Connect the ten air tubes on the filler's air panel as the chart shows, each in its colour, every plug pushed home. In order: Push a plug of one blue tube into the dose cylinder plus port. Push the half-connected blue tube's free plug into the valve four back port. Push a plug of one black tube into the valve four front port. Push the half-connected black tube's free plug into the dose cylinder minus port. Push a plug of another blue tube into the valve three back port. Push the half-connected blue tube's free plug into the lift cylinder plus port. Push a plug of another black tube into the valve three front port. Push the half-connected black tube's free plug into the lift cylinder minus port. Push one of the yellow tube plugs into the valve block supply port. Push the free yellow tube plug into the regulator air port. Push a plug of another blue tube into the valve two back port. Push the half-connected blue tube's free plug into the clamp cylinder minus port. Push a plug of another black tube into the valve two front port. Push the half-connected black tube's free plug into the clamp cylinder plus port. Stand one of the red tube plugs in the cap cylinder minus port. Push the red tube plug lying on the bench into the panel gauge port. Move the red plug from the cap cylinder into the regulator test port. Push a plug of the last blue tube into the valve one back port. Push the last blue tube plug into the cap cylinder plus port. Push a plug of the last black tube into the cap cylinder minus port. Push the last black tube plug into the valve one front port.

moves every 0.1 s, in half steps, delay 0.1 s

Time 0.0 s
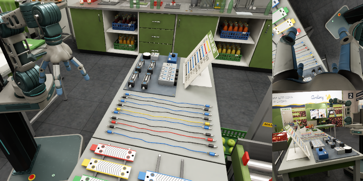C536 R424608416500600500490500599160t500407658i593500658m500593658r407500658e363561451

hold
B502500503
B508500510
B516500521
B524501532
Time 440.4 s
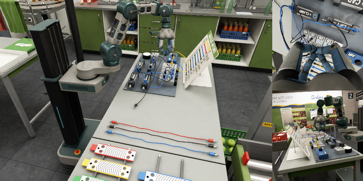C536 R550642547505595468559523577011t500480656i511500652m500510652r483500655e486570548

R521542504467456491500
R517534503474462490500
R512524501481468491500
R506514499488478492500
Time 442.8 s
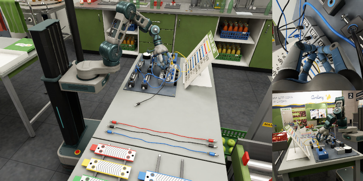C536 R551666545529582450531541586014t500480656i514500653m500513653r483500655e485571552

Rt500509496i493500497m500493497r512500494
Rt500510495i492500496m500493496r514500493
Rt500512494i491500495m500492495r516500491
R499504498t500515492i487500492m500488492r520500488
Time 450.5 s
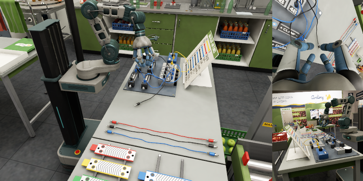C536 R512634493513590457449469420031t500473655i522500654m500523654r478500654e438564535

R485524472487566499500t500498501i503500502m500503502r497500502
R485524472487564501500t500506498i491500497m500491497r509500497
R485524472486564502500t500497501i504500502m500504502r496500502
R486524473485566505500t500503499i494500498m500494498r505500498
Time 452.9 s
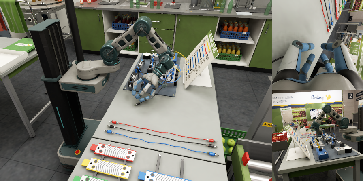C536 R502672463436557449424442531035t500473657i527500658m500527658r473500657e511588520

R500534496t500501500i499500500m500499500r501500500
R500522500t500504499i494500498m500494498r506500498
R500516500t500503500i497500500m500497500r503500500
R500514500t500504499i493500498m500493498r506500498
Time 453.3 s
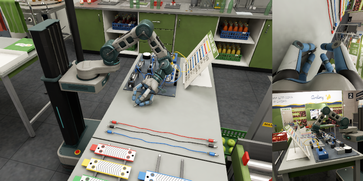C536 R502678462436557449424442530028t500477656i524500657m500524657r477500656e513590519

R500516500t500506497i487500494m500487494r511500495
Rt500508496i482500492m500482492r515500493
R498512501i486500493m500486493r513500494
R498498501i493500496m500493496
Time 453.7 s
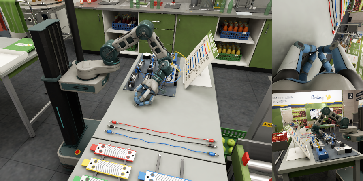C536 R502678462436558449424443531010t500481654i511500651m500511651r482500654e513591519

R498476501i496500498m500496498
R499466498
R500476500t500503499i502500501m500502501r507500497
R500494500t500500501i506500503m500506503r502500500
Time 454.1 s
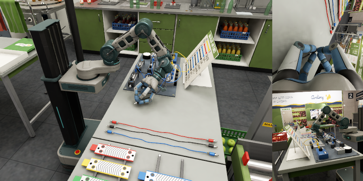C536 R502674462436558449424443530011t500481655i511500652m500511652r482500655e511588520

R500500500r502500499
hold
Rt500503499i500500501m500500501r505500498
R500486500501500497500i499500500m500499500
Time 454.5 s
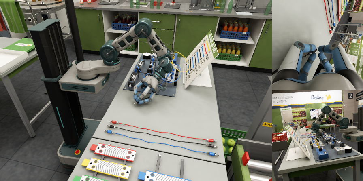C536 R502674462436558449424442530018t500479656i516500654m500516654r481500655e511588520

R499462503504500494500
R493434514509500487500i499500499m500498499r505500498
R488412527515500480500t500504499
R487400543521498473500t500505498i497500499m500497499r507500497
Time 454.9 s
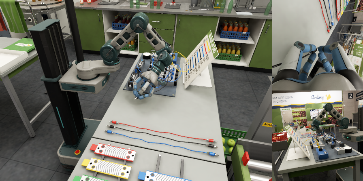C536 R501661465442567453419448526016t500479656i515500654m500514654r481500655e499576522

R488402562525494469500t500506497i496500498m500496498r509500496
R491408578531492466500t500507496i494500497m500494497r511500495
R498418589534492463500t500508496i494500497m500494497r513500494
R507430593537492459500t500509496i493500496m500493496r514500493
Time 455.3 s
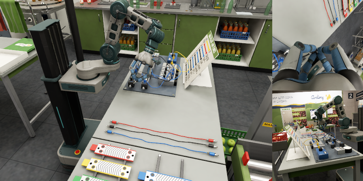C536 R500642481465588467406467512011t500481655i511500652m500511652r482500655e470562531

R516442600540490458500i493500496m500493496r515500492
R520456589538492463500r515500493
R519474566530494473500i494500497
R519486546522494481500
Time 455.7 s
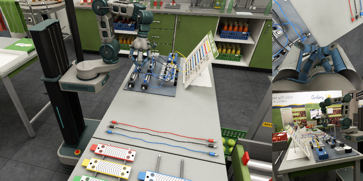C536 R504633500491599489400491500010t500481655i511500652m500510652r482500655e449562538

R516492541520496482500
R515490539520496482500
R513492538520494482500
R514498535519494483500
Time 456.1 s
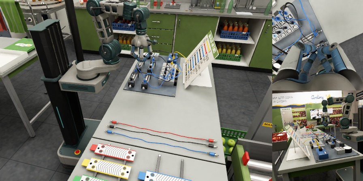C536 R508631509503600502400503495010t500481656i510500652m500510652r482500655e443563542

R516506535519496485500e528496523
R517508532521496484500e538490522
R517506534521496484500e538488520
R517506532519496485500e533486514
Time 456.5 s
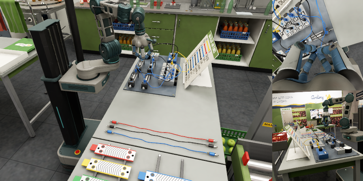C536 R511632517514598516401515493010t500481656i510500652m500510652r482500655e448562548

R515518537524492480500t500507497i496500498m500496498r512500494
R515542553538488472500t500503499i502500501m500502501r506500497
R513560553541488469500t500505498i500500501m500500501r508500496
R506568543532492475500t500506497i498500499m500498499r510500495
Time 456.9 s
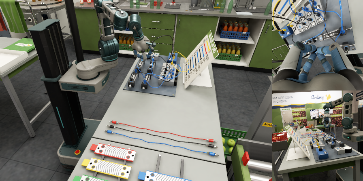C536 R515640528528588539406534491012t500480656i512500653m500512653r482500656e453561545

R496568530519494485500t500508496i495500497m500495497r512500494
R493560514t500509496i493500496m500493496r514500493
R495542504502500499500t500509496i493500496m500493496r515500492e500506485
R496520502e497506493
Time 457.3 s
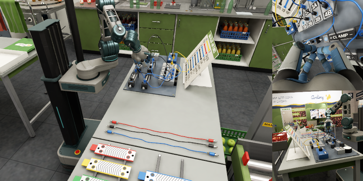C536 R514652532533581548409541492010t500481656i511500652m500510652r482500656e455561540

hold
Rt500507497i496500498m500496498r512500494
Rt500503499i502500501m500502501r506500497
Rt500502499i504500502m500504502r504500498
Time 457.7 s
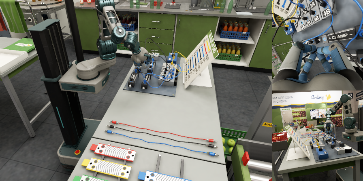C536 R514652532533582548409541492011t500481656i511500652m500511652r482500656e455562540

hold
hold
R514510492i500500501
R528524483t500504499i499500500m500499500r506500498
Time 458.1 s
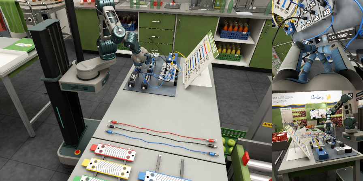C536 R515653532533582548409541492015t500480656i514500654m500514654r481500656e456562539

R526536484
R513542490t500505498i497500498m500497498r508500496
R503536497t500508497i494500497m500494497r512500495
R500528500t500509496i492500496m500492496r514500493
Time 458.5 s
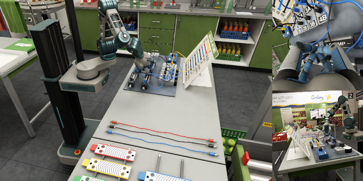C536 R518661529532582548409541492012t500481656i512500653m500512653r482500656e460564533

R500518500t500507497i495500498m500496498r511500495
R500510500t500504499i500500501m500501501r507500497
R500506500m500501501
R500506500t500505498
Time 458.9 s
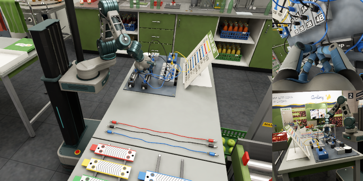C536 R518664529532582548409541492012t500480657i512500654m500512653r482500656e461564531

R500506500m500499500r508500497
R500506500
R500506500t500506498i497500499m500497499r509500496
R500508500t500508497i495500498m500495498r512500495
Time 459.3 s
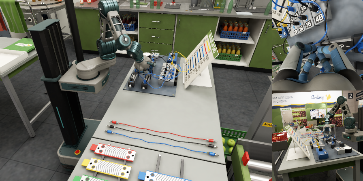C536 R518665529533582548409541492012t500481656i512500654m500512654r481500656e461564531

Rt500509496i493500496m500493496r514500493
Rt500511495i491500495m500491495r516500492
Rt500512494i490500494m500490494r518500491
Rt500513494i488500493m500488493r520500490
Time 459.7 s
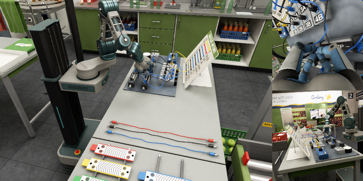C536 R518665529533581548409541492009t500482656i510500653m500510653r482500656e461564531

hold
Rt500516491i483500489m500484489r525500485
R501508502t500521488i478500484m500478484r531500480
Ri477500484
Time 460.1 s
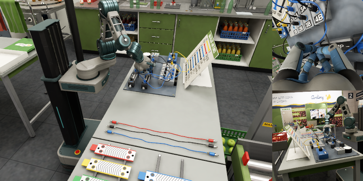C536 R518665529533581548409541492007t500483656i509500653m500509652r483500656e461564531

R501510502i478500484r531500480
R503510501497500503500
R503508503487500510500
R504506505477500517500t500519489i479500485m500479486r530500481
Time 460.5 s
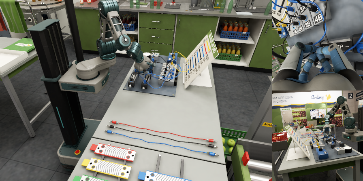C536 R518665529531584545408539491007t500483656i509500653m500509652r483500656e461564533

R503504507472500521500t500513494i488500493m500489493r520500489
R504502505472500521500t500502499i504500501m500504501r505500498
R504502505472500521500t500496502i512500505m500513505r495500502
R502502505475500518500t500501502i506500505m500506505r501500502
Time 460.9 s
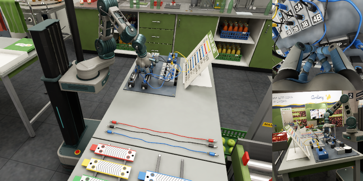C536 R518665529518594528404523484012t500482656i513500654m500513654r483500656e459563542

R502500504484500509500
Rt500501500i499500500m500500501r502500500
Rt500511495i483500492m500484492r517500492
Rt500501500i500500499m500499500r501500500
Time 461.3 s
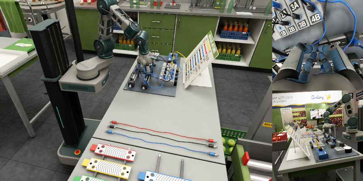C536 R518665529515596522403519483011t500484656i514500656m500514656r486500656e458562545

R501504502i503500501m500502501
R501508502
R500510500
R498510501i501500501
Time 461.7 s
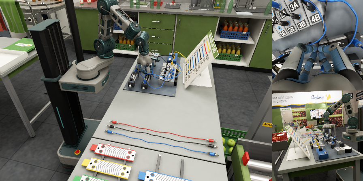C536 R519666530515596522403519483013t500484657i516500657m500516657r485500657e458563545

R498510501
R501510502
R501508502
R501510502
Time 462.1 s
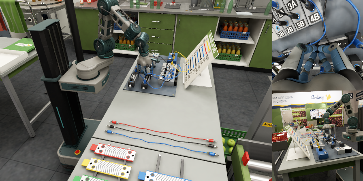C536 R518667530515597522403519483012t500484657i515500657m500515657r484500658e459563544

hold
hold
Ri503500502m500503502
Ri504500502
R495500498505500498500
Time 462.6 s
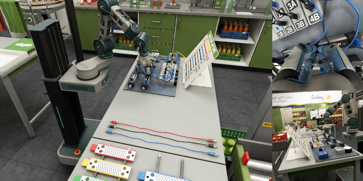C536 R518668530515597521403519483011t500484657i514500656m500514656r484500658e459563544

R488488492514500492500t500498500i507500502m500506502r497500500
R478474490518500487500t500492500i514500502m500514502r491500500
R472466491520500487500t500497500i504500501m500504501r497500500
R472464495518500487500t500491500i507500499m500508499r491500500
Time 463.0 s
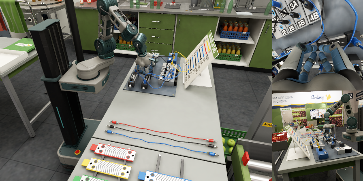C536 R515664528521593530405526485024t500480657i523500658m500522658r480500658e456562543

R473464499516500491500m500504499
R475466503512500492500m500504499
R477474504510500493500
R486484502
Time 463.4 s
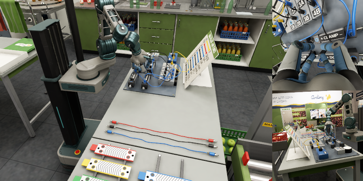C536 R510656529528588539407534489035t500473657i527500657m500527657r473500658e453561544

hold
hold
hold
hold
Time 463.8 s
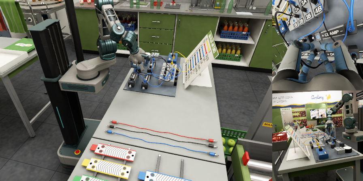C536 R509655529528587541407535489035t500473658i527500657m500527657r473500658e453561544

hold
hold
hold
hold
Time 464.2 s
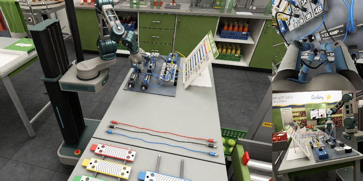C536 R509655529528587541407535489035t500473658i527500657m500527657r473500658e453561544

Rt500506500i495500500m500494500r506500500
Rt500512500i489500500m500488500r512500500
Rt500512500i489500500r512500500
Ri489500500m500490500r511500500
Rt500504498i494500497m500494497r507500497
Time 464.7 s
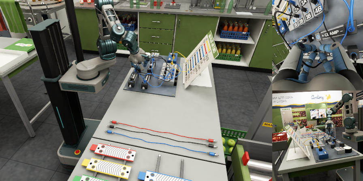C536 R509655529528587541407535489014t500484658i518500657m500517658r483500658e453561544

Rt500508496i489500494m500488494r512500494
R500498500500498500500t500511495i486500492m500485492r515500492
R500484500494494505500t500509496
R500468500484490509500i490500495m500489494r511500494
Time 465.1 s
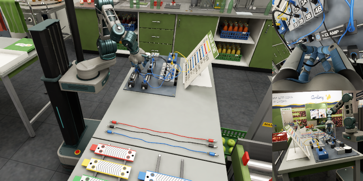C536 R509654529527587541407535488002t500489655i511500654m500510655r490500655e452561545

R498456501477488512500
R498452501473486514500
R499452498473486514500
R502452499473486514500
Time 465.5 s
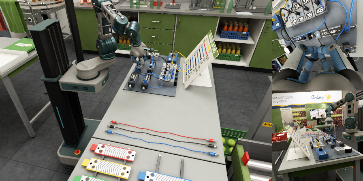C536 R508645528516595527406523474002t500489656i511500655m500510655r490500656e447561553

R502452499473484514500
R499452498473484514500
R499456498475486513500
R499462498479488512500
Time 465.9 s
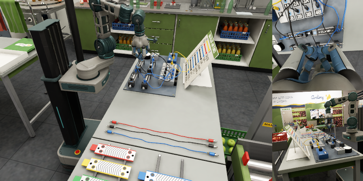C536 R508635527504600509408507461002t500489656i511500655m500510655r490500656e443561556

R500478500486494508500
hold
hold
hold
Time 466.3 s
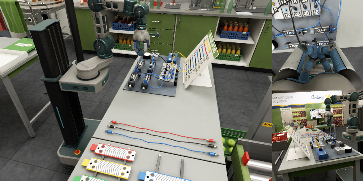C536 R508631527499600501410500457002t500489656i511500655m500510655r490500656e442561556

R500500500500498500500
R500498500
R500494500
R500490500
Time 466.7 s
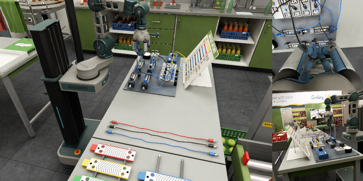C536 R508631527499600501410500456002t500489656i511500655m500510655r490500656e442561556

R499488498
R499488498
R500488500
R500488500
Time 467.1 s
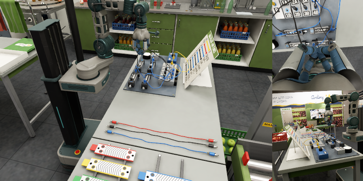C536 R508628527499600501410500456002t500489656i511500655m500510655r490500656e442561556

R502488499
R500488500
R500490500
R499488498
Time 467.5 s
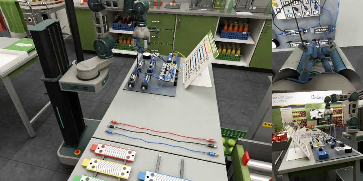C536 R508626527499600501410500456002t500489656i511500655m500510655r490500656e442561556

R499488498
R500488500
R500488500
R500492500
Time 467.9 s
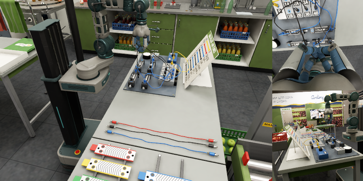C536 R508623527499600501410500456002t500489656i511500655m500510655r490500656e442561556

hold
hold
hold
R499498498499500498500
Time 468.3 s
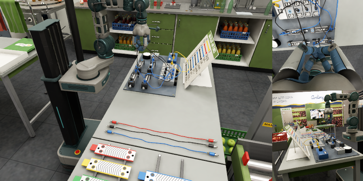C536 R508623527499600501410500456002t500489656i511500655m500510655r490500656e442561556

R499492498498498495500
R497488499494496492500
R497488499493494490500
R498488501493494490500
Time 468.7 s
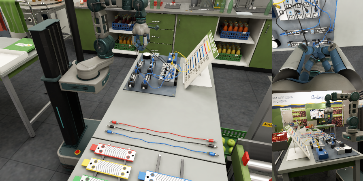C536 R508621527504600498411503454002t500489656i511500655m500510655r490500656e439561558

R497488499493494490500
R497488497493494490500
R497488497493496490500
R497486499493496490500
